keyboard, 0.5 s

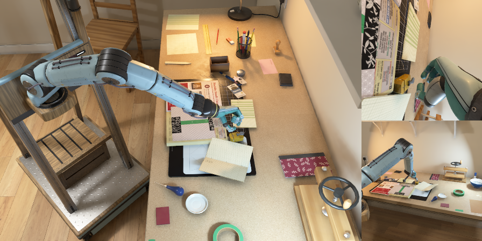R 193 1083 946, 56 69 -45, 66 -4 75, 5, tips 17 32 107, 18 61 108, 7 43 74, -9 40 66, -22 39 60. Camera 1152, -3 73 68, 100 5 0

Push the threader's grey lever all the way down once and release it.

> d19 f11 w4 i5 q14 j6 x1
